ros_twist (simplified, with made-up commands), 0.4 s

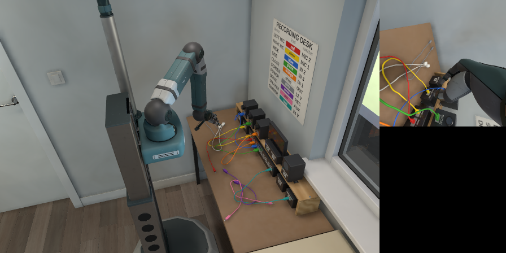R 412 349 179, 66 -1 -75, 4 100 2, 11, tips 15 28 125, 16 65 126, 6 43 74. Base. Camera 42 -1003 1219, 11 79 -60, 97 -21 -9

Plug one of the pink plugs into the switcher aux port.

twist: {linear: {x: 0.000, y: 0.000, z: 0.000}, angular: {x: 0.00, y: 0.00, z: 0.00}}
gripper: {position: 0.011}
thumb: {thumb_x: 0.000, thumb_y: 0.000, thumb_z: 0.000}
index: {index_x: 0.000, index_y: 0.000, index_z: 0.000}
middle: {middle_x: 0.000, middle_y: 0.000, middle_z: 0.000}
cmd_vel: {linear: {x: -0.241, y: 0.000}, angular: {z: 0.005}}
